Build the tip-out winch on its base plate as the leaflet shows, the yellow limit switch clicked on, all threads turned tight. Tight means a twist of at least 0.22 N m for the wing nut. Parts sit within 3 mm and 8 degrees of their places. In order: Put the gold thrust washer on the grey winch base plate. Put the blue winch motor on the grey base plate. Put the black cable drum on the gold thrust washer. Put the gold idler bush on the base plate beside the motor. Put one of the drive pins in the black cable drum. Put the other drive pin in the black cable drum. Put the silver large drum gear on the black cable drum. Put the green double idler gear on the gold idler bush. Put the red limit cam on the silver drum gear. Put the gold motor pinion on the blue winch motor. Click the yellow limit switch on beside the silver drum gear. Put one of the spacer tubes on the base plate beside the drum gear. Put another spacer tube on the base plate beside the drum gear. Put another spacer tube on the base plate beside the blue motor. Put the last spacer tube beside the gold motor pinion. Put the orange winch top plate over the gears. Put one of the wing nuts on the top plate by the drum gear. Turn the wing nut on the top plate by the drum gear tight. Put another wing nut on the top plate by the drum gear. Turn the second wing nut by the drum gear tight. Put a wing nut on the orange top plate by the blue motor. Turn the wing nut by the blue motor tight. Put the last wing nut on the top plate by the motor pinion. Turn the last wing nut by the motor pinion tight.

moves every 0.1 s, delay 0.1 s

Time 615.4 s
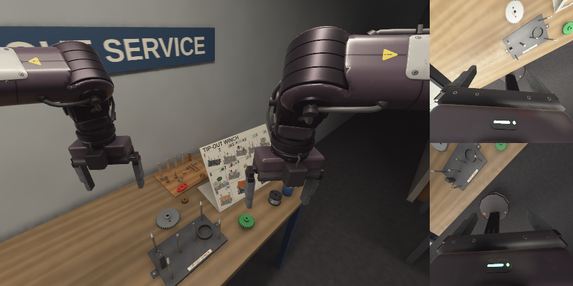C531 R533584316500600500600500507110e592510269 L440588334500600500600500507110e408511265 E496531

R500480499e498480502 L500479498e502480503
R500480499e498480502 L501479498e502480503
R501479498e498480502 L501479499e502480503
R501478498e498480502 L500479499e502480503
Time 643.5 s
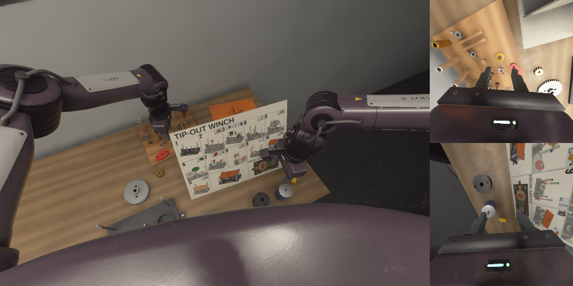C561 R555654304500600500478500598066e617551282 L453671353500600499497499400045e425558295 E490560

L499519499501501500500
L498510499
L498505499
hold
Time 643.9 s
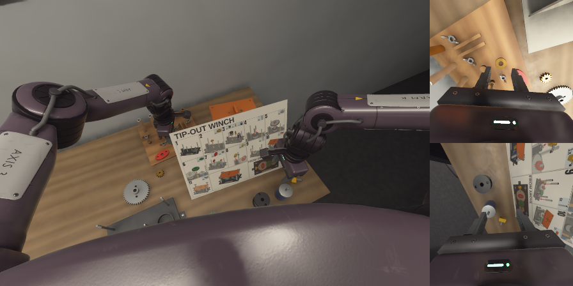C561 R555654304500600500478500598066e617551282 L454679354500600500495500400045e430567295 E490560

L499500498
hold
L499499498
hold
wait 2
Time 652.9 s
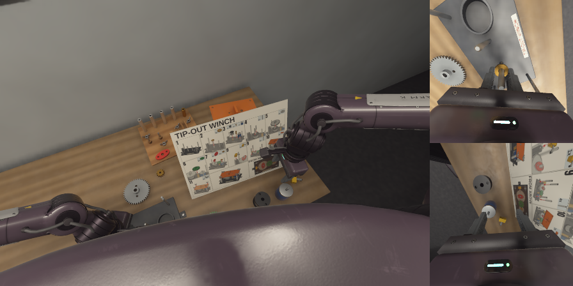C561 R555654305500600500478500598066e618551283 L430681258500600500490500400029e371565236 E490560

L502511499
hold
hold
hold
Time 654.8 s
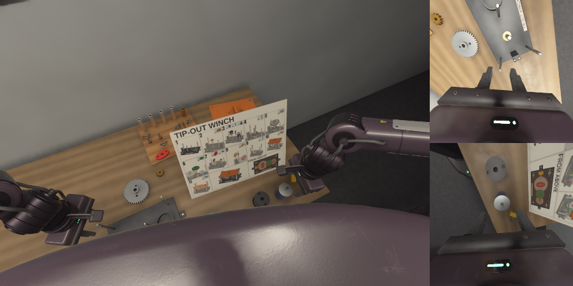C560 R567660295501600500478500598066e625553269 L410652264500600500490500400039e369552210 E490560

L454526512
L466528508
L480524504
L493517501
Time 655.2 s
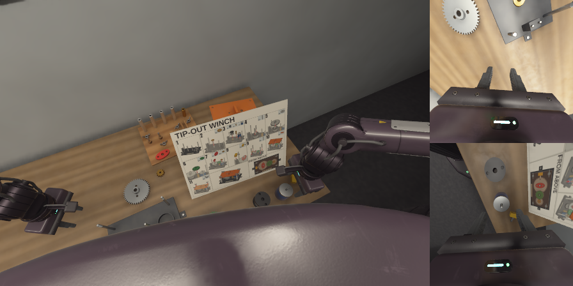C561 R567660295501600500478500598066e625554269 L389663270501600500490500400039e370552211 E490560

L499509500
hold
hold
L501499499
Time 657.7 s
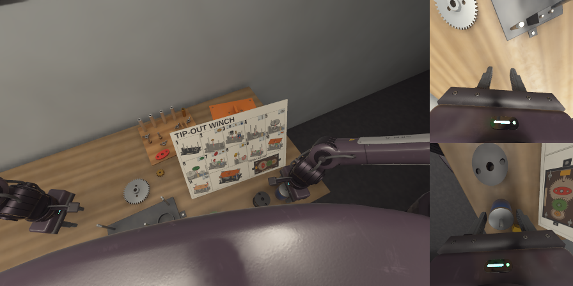C561 R567683295500600500478500598066e620562277 L388668271500600500491500400039e369553214 E490560

hold
hold
R500500499500500500460
R500500499500500500490
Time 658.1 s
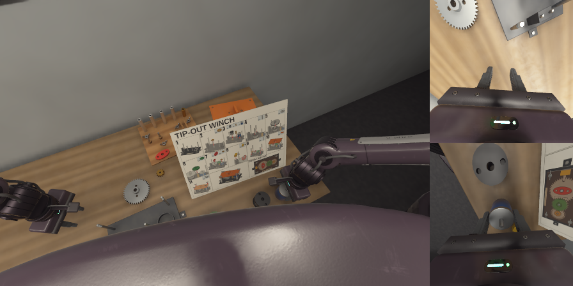C561 R567683295500600500478500598051e620562277 L388668271500600500490500400039e369553214 E490560

R500500499500500500490
R500500499500500500490
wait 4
R500486499
R498471500
R488456500
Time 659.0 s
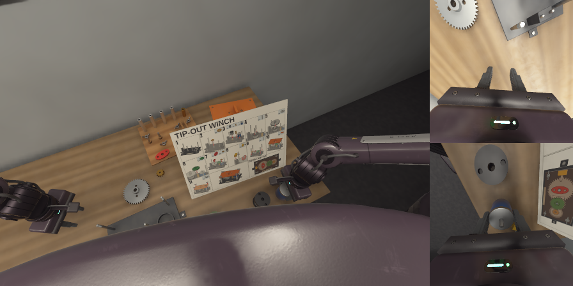C561 R566679295500600500478500598051e621561276 L388668271500600500490500400039e369553214 E490560

R475447498
R460450498
R447460498e472498547
R440469497e459501558
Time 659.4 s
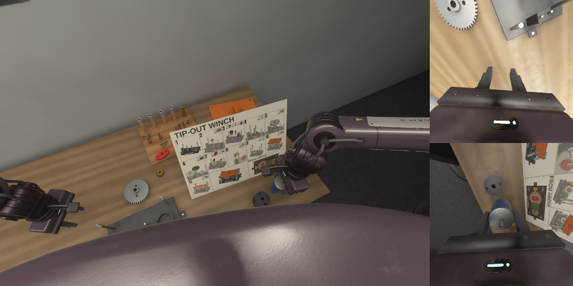C560 R553659295500600500478500598051e620558278 L387668271500600500491500400039e369553214 E490560

R437474496e446500560
R436479491e432489559
R436481489e422473553 Le500500501
R437484487e419475541
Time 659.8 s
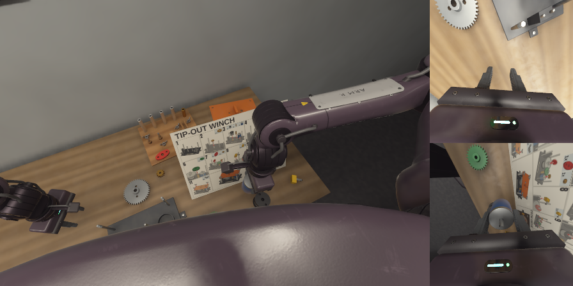C561 R526649292500600500478500598051e597557303 L388668271500600500490500400039e369553213 E490560

R437487484e419481526
R436489482e422484515
R437491481e426490505
R438494479e427489496
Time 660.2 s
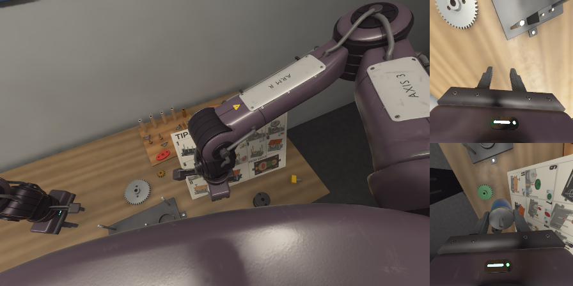C561 R498645286501600500478500598051e562548317 L388669271500600500490500400039e370553214 E490560

R439497476e430493489
R440501475e436504484
R443505473e443512480
R451510475e450513478 Le500501502
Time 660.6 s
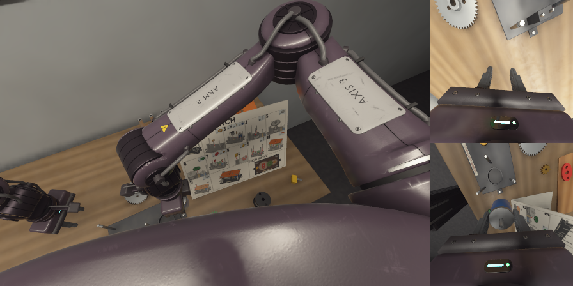C561 R471645276501600500478500598051e531546313 L388668271500600500491500400039e370553214 E490560

R462517480e461519479
R479529489e478526486
R494540496e495541493
R501544500e504551494
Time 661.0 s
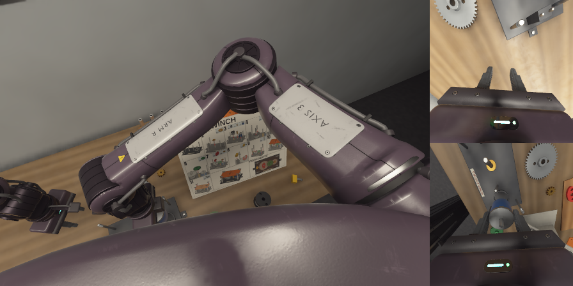C560 R457655270500600500478500598051e515554305 L389668271500600500491500400039e371553214 E490560

R503544501e507549492
R504535500e505536492
R503522499e503523493
R502511499e503515495
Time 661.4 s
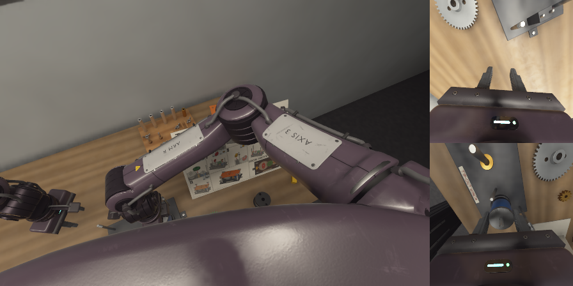C561 R456673270500600500478500598051e516574301 L388668271500600500490500400039e370553214 E490560

R502505499e503510497
hold
R502499500
hold
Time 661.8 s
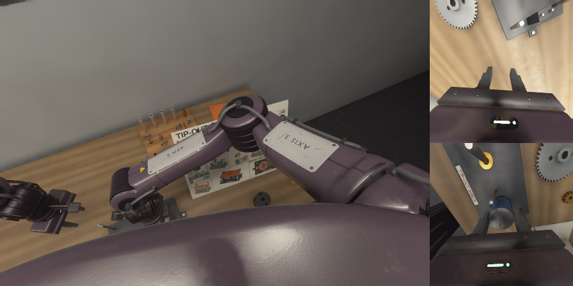C561 R456676270500600500478500598051e518579300 L388668271500600500491500400039e370553214 E490560

hold
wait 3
R502499499
R503501499
R503502499
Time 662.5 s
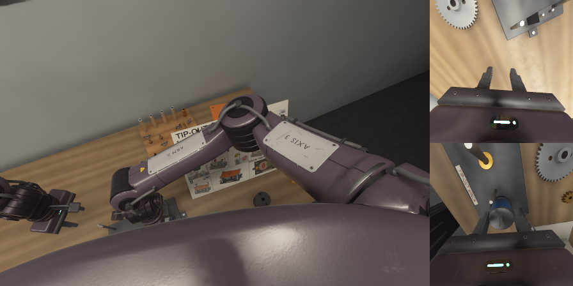C561 R456676270500600500478500598051e518579300 L388668271500600500491500400039e370553214 E490560

R503504499
R503506499
R501497499500500500500
hold
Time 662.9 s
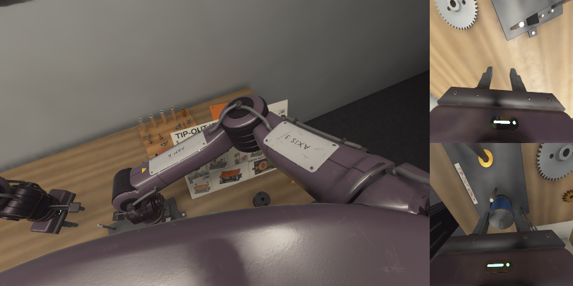C560 R457677270500600501478499598051e517579300 L388668271500600500490500400039e370553215 E490560

hold
hold
hold
hold
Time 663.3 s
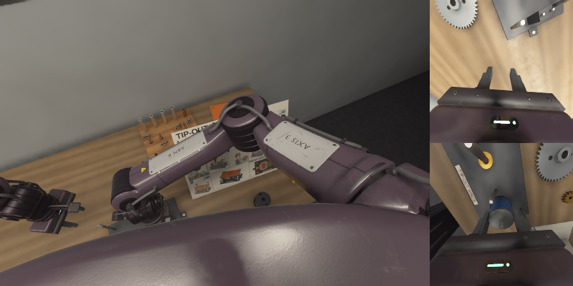C561 R457676270500600500478499598051e518579300 L389668271500600500490500400039e371553214 E490560

R503498499500500500500
R503499499499500499500
R503501499
R501502499
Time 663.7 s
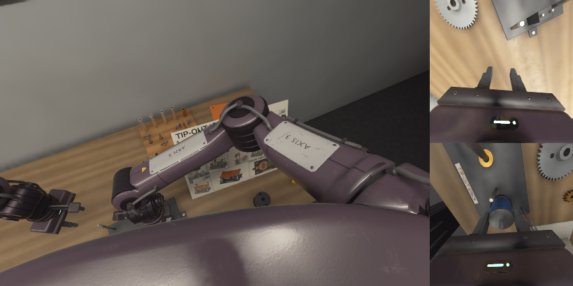C561 R457676270500600500478500598051e518579300 L388668271500600500491500400039e370553214 E490560

R501503499
R501505499
R501498499500500500500
hold
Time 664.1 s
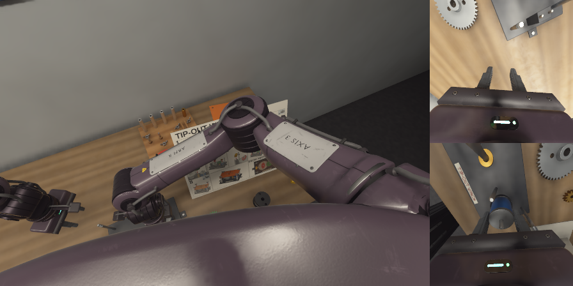C560 R457677270500600501478499598051e517580300 L388668271500600500490500400039e370554215 E490560

hold
hold
hold
hold
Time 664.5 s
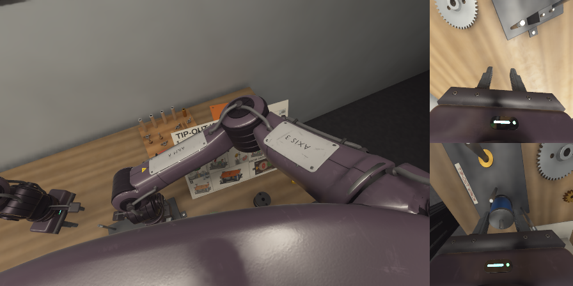C561 R457677270500600500478500598051e518580300 L388668271500600500490500400039e370553214 E490560

hold
R501497499499500500500
hold
R501496499
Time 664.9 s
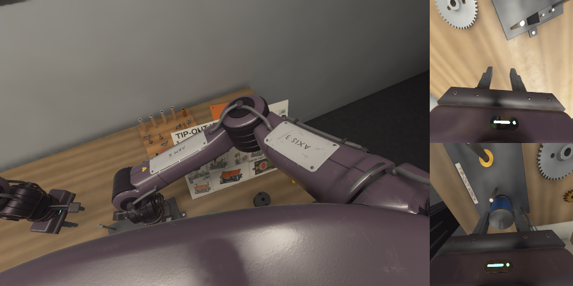C561 R457677269500600499478501598051e518580300 L388668271500600500491500400039e370553214 E490560

hold
hold
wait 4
R501499499
R500500499501500501500
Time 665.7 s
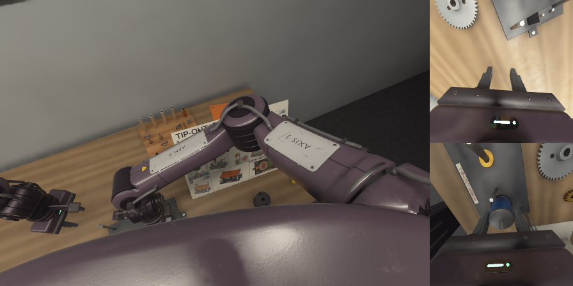C561 R457676270500600499478501598051e518579300 L388668271500600500491500400039e370553214 E490560

R500501499
R500502499
R500504499
R501498499
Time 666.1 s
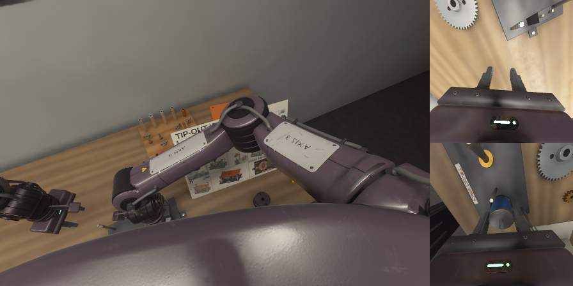C561 R457677270500600500478500598051e518580300 L388668271500600500490500400039e370553214 E490560

hold
R500498499
hold
hold
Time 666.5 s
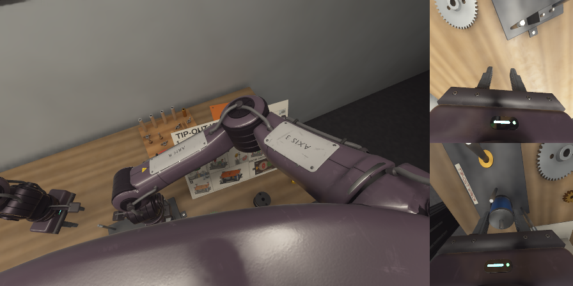C561 R457677270500600500478500598051e518580300 L388668271500600500490500400039e370553214 E490560

hold
R500498499
R500499499
R499500499
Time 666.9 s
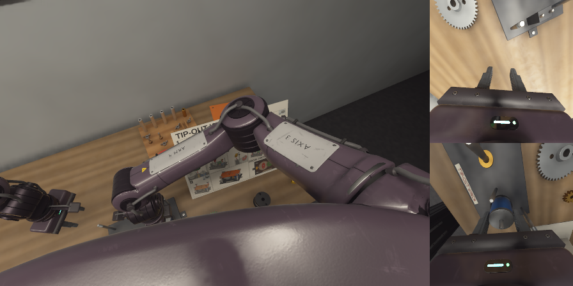C561 R457677270500600500478500598051e518580300 L388668271500600500490500400039e370553214 E490560

R499502499
R500504499
R500498499500500500500
R500498499500500500500
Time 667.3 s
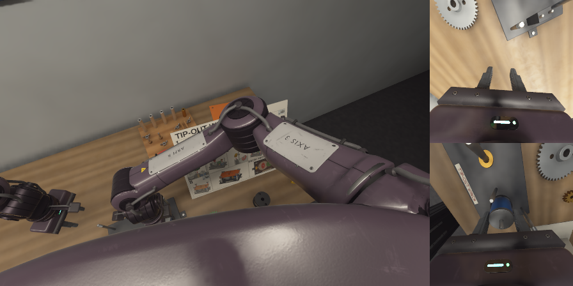C561 R456677270500600500478500598051e517580300 L388668271500600500490500400039e370553214 E490560

hold
hold
hold
hold
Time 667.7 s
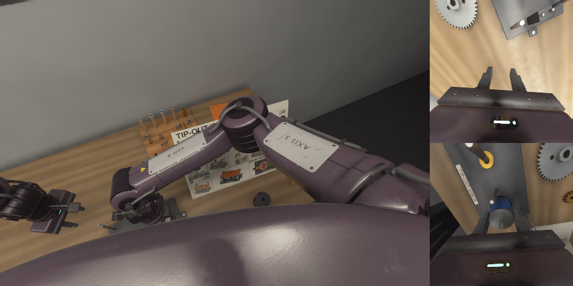C561 R457676269500600500478500598051e518580300 L388668271500600500490500400039e370553214 E490560

R502498500
R503498500501500498500
R503498500
R502498499
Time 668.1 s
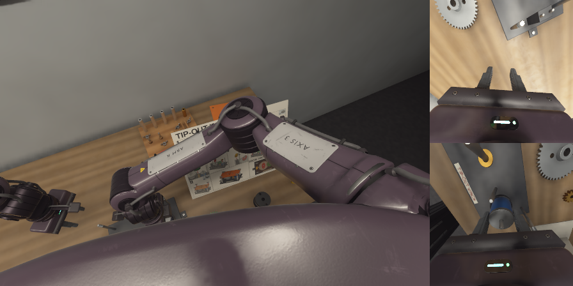C561 R457676270502600501478500598051e518580300 L388668271500600500491500400039e370553214 E490560

hold
hold
hold
hold
hold
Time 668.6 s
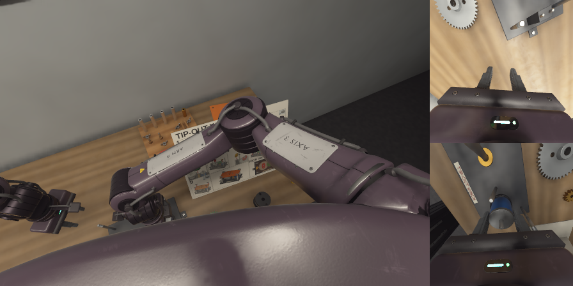C561 R457677270502600501478500598051e517580299 L388668271500600500490500400039e370553214 E490560

R501499499
R501500499
R502501499
R502502499
R503502499
R503503499
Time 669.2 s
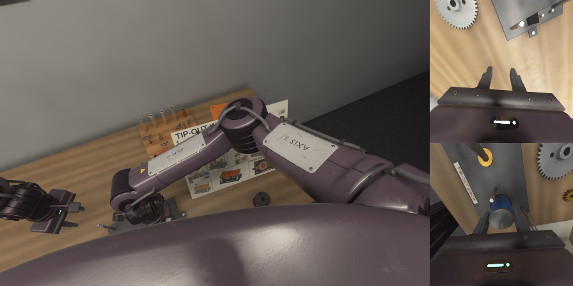C561 R457677270501600501478499598051e517580300 L388668271500600500491500400039e370553214 E490560

R504504499
R502498499500500500500
R502498499499500499500
hold
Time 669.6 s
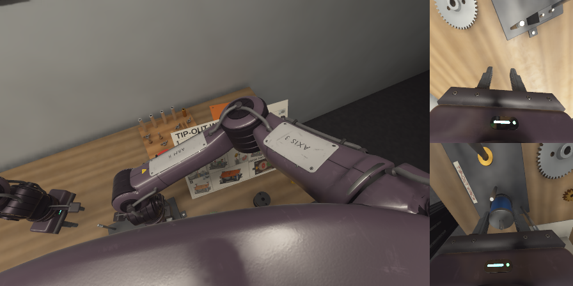C561 R458677270501600501478499598051e518580300 L388668271500600500490500400039e370553214 E490560

R501497499500500500500
hold
hold
R503498499500500500500
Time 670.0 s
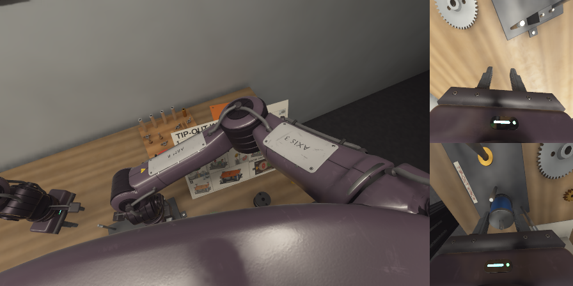C561 R458677270502600501478500598051e518580300 L388668271500600500490500400039e370553214 E490560

R504497500
hold
R502497499
R503499499
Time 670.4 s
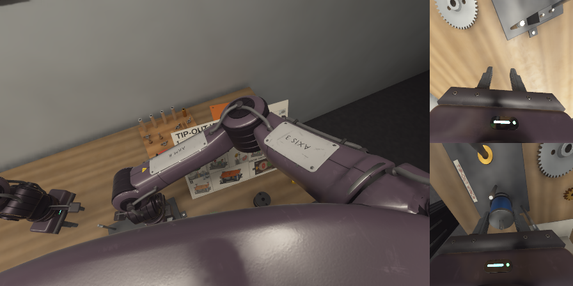C561 R458677270502600501478500598051e518580300 L388668271500600500491500400039e370553214 E490560

R502501499
R502502499
R502503499
R501503499
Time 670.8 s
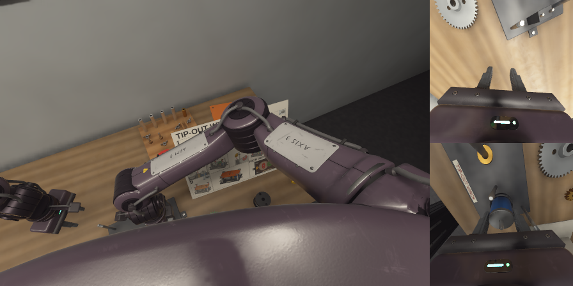C561 R458678270501600501478500598051e519580300 L389668271500600500491500400039e370553214 E490560

R501502499
R500501499500500500500
R499501498499500501500
R498501498
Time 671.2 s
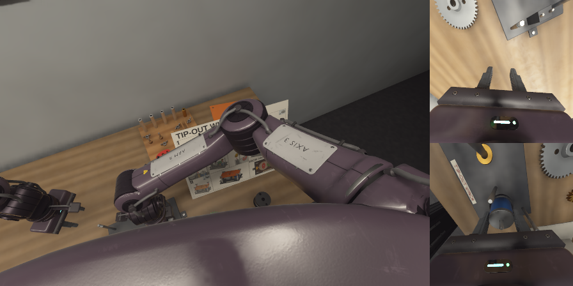C561 R458679270502600501478500598051e518581299 L389668271500600500490500400039e370553214 E490560

R498501498500500502500
hold
hold
R502499499
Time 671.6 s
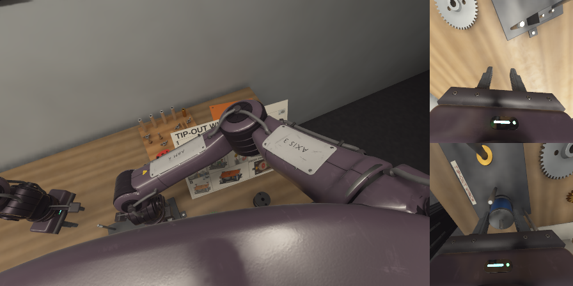C561 R457680270501600501478500598051e517581299 L388668271500600500490500400039e370553214 E490560

R504499500499500501510
R505499500499500501508
hold
hold
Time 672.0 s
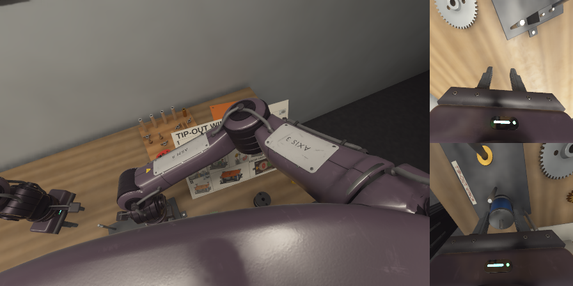C561 R458680270500600500478500598051e520581300 L389668271500600500491500400039e371553214 E490560

hold
hold
hold
hold
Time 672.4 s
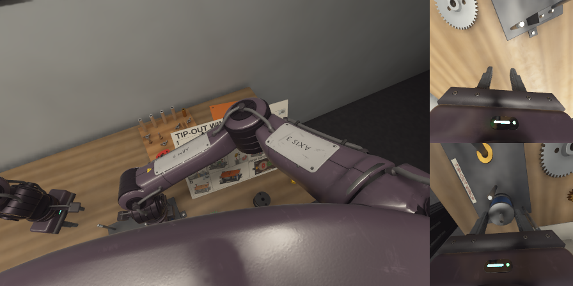C561 R458680270500600500478500598059e519581300 L388668271500600500491500400039e370553214 E490560

R501486499
R501470499
R501457499e498478509
R503452499e495465511
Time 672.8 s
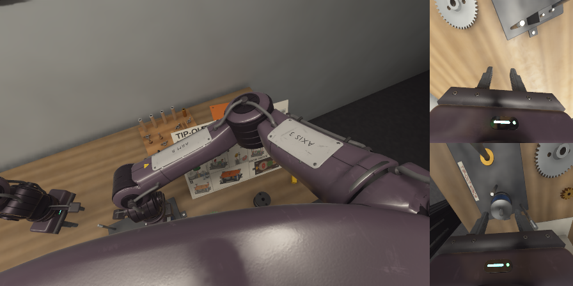C561 R459673270500600500478500598059e520579302 L388668271500600500491500400039e370553214 E490560

R510459501e498459512
R520471503500500499503e507464513
R539485508e521466517
R557494511500500500507e538472521
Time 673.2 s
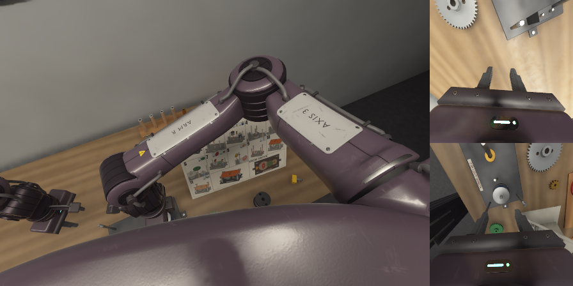C561 R463656271500600500478500598059e522564308 L388668271500600500491500400039e370554214 E490560

R566498513e551483520
R568502513500500500511
R567505513
R565507512
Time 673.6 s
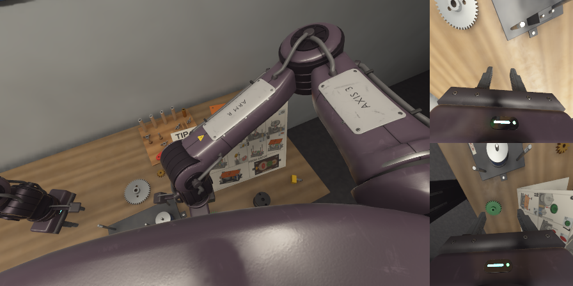C561 R492656277500600500478500598070e542555316 L388668271500600500490500400039e370554214 E490560

R565509512e565492499
R565510513
R565512513
R564514512500500500503
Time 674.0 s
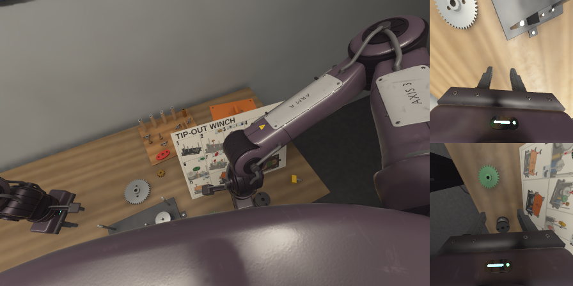C561 R521660282500600500478500598070e572552315 L388669271500600500490500400039e370553214 E490560

R557516510e569505465
R546517508e560517459
R530517505e539519468
R515515503e518514483
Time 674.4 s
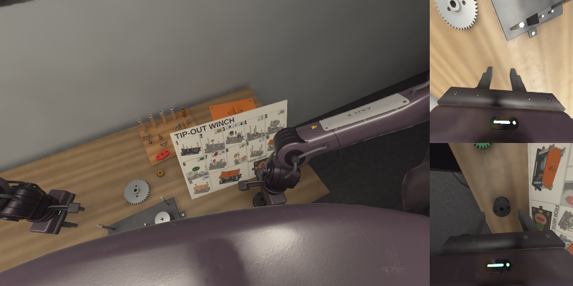C561 R543667287500600500478500598073e602555300 L387668271500600500490500400039e369553214 E490560

R505511502e506510493
R501506500e502510495
Re502507496
hold
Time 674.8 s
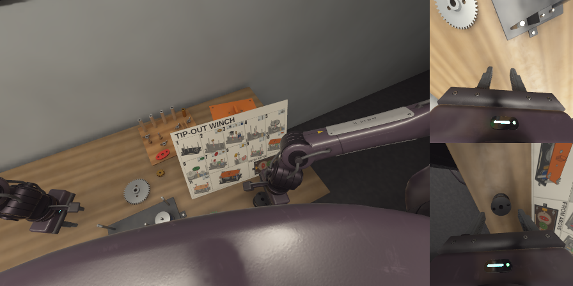C561 R545671288500600500478500598073e608560294 L388668271500600500491500400039e370553214 E490560

hold
R501500499
hold
hold
R501510499e499511497
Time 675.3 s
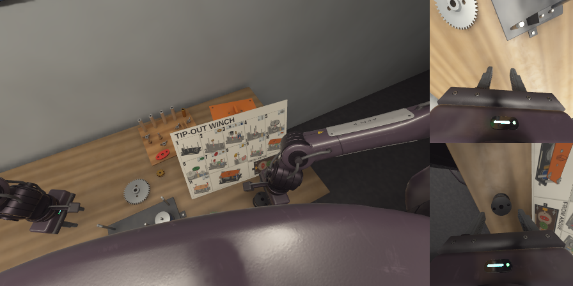C561 R545671288500600500478500598073e608561294 L388668271500600500490500400039e369553214 E490560

R501520499e499518496
R502526499e496517499
R501527500
R502523499500500500500
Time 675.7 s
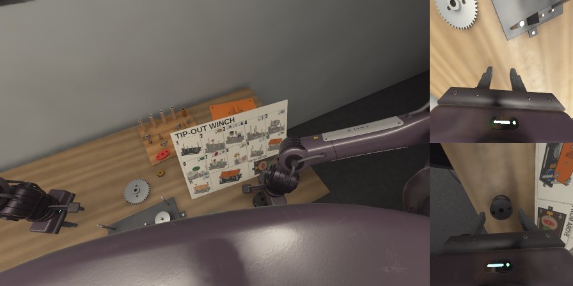C561 R545679288500600500478500598073e608567293 L388668271500600500490500400039e369553214 E490560

R501516499
R501508499
hold
hold
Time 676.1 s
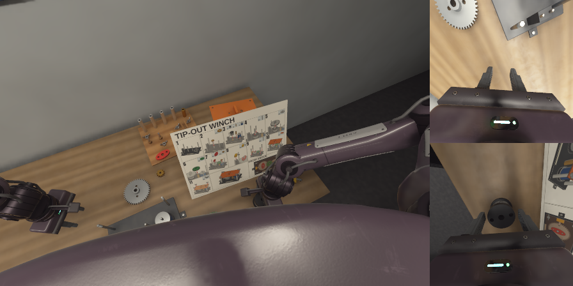C561 R545686287501600500478500598073e605570294 L388668271500600500490500400039e369553214 E490560

R500499499500500500460
R500499499500500500460
R500499500500500500460
hold
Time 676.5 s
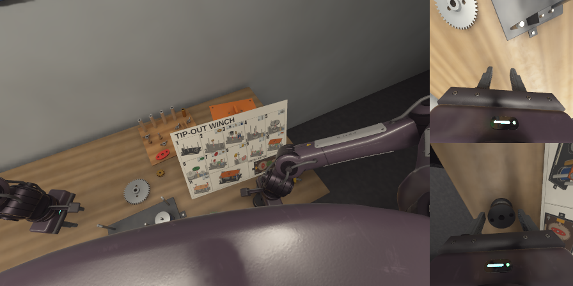C561 R545686287501600500478500598073e605570294 L388668271500600500490500400039e369553214 E490560

R501500499500500500460
R501500499500500500460
R501500499500500500490
R501500499500500500490
R501500499500500500490
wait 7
R498489499500501500500
